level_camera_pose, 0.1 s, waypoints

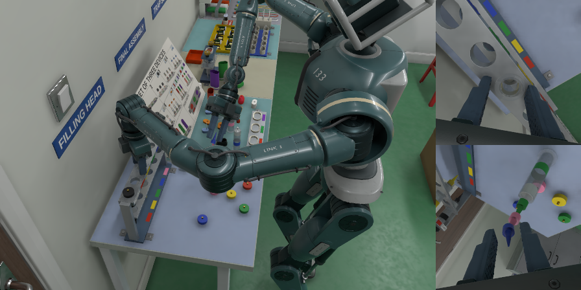R -7 816 906, -30 67 -68, 79 57 21, 29. L -228 800 763, -3 100 -1, 50 1 -86, 42. Base. Camera 991, 0 69 73, 100 0 0
R498704477470567432579557521029 L443700441497600499550501414042 B500500500

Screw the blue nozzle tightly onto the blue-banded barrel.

R497706475470567432579557522010 L443701441497600499550501414042
